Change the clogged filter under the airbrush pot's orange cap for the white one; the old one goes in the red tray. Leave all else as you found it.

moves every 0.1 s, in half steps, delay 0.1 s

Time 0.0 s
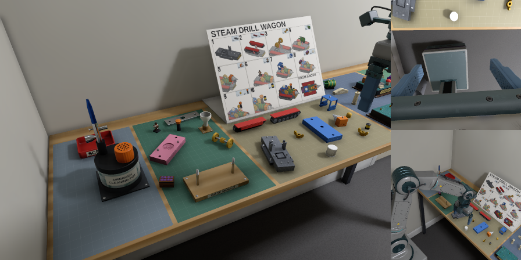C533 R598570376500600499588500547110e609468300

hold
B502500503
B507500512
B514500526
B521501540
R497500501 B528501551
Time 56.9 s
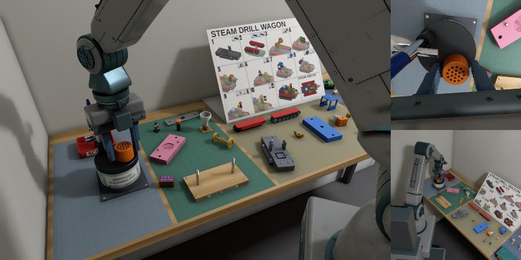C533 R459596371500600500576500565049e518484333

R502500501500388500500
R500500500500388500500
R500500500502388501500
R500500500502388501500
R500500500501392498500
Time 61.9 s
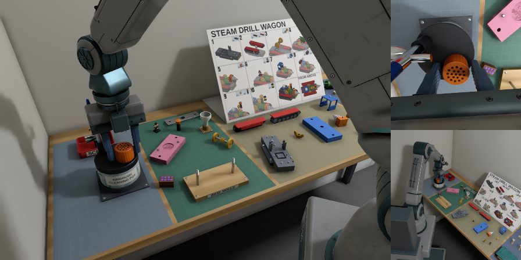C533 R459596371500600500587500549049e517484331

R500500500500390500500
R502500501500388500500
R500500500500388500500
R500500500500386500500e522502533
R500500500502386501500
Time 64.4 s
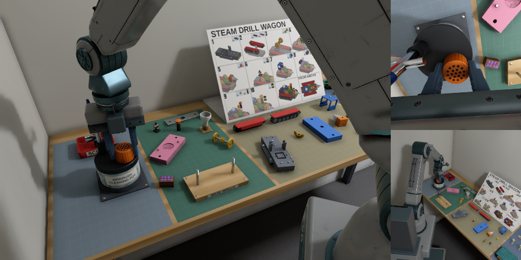C533 R459596371501600500596499528039e515484330

R500500500499418502500
R502500501500398500500
R500500500500388500500
R500500500500388500500
R500500500500388500500
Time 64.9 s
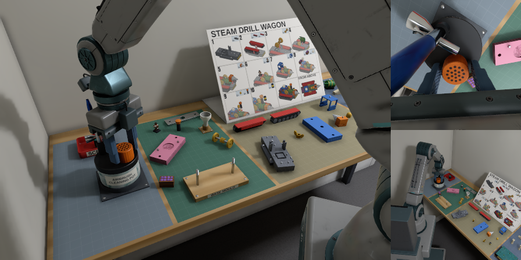C533 R459596371500600500544500590049e519484335

R501500498500388500500
R500500500500388500500e521504535
R502500501502394501500
R502500501502424501500
R500500500500460500460
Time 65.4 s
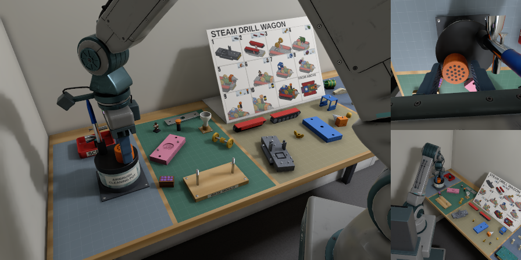C533 R459596371500600500450500586049e524485343

R498500499500504500460
R500500500500542500460
R500502500500574500490
R500502500500588500490
R502500501500572500490
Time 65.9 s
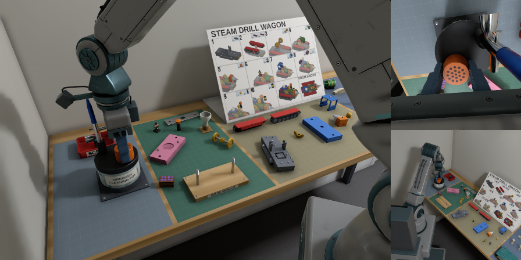C533 R459596371500600500473500596040e523485343

R502500501500544500490
hold
R500500500502510501500
hold
hold
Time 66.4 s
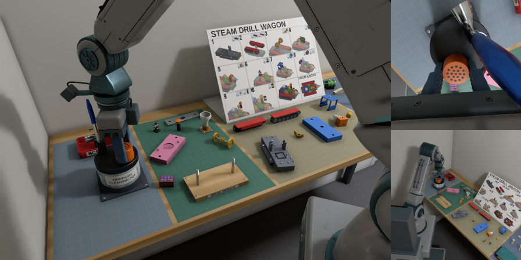C533 R459596371500600500499500600039e522485340

hold
hold
R500500500500504500512
hold
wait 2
R500496500
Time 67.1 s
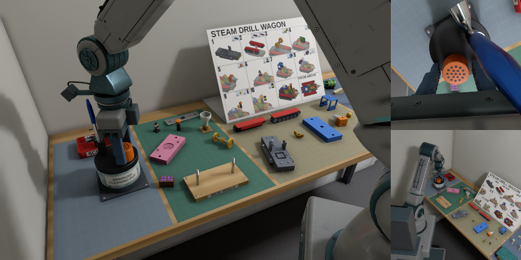C533 R459596371500600500500500600051e522485340

R500488500
R500476500
R500464500
R505456499
R514450496
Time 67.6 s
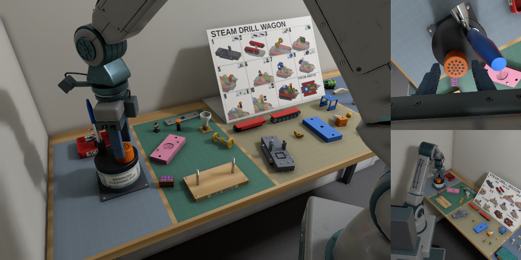C533 R459591371500600500501500600051e523483338

R531448490500500500529
R554450482
R567458479
R567468479
R555478481
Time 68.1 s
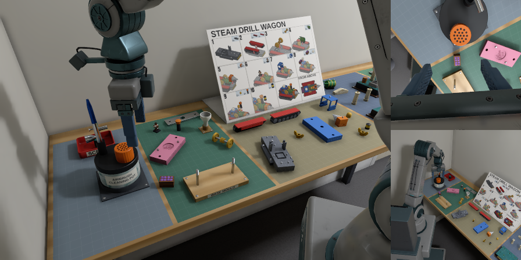C533 R471578367500600500501500600080e535475331

R537488487
R521494491
R508498498
hold
hold
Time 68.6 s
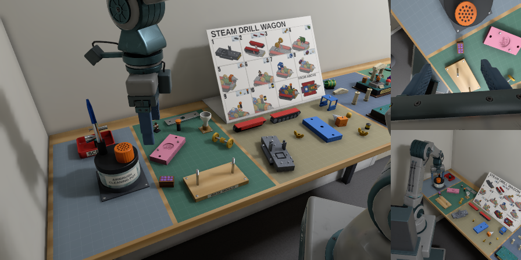C533 R478576364500600500501500600080e542471326

hold
hold
hold
hold
hold
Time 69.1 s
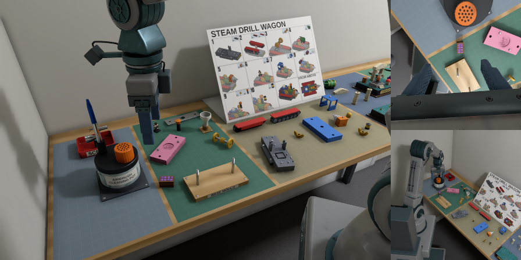C533 R478576365500600500501500600080e542471326

hold
hold
hold
hold
hold
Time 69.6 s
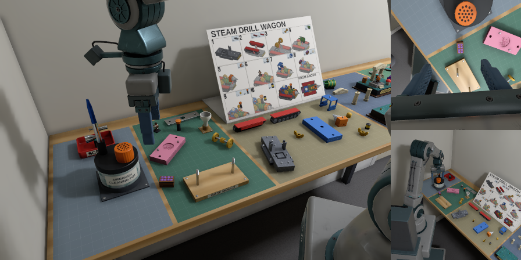C533 R478576365500600500501500600080e542471326

done
